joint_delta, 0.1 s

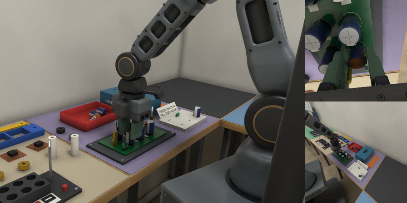R joints -26 14 127 0 39 100, 377 154 54, 0 0 -100, -96 -28 0, 34. Torso joints 421. Base. Camera -208 537 378, 75 -58 -32, -59 -80 7

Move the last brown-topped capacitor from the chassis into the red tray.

R499500500500500501466 B500500500
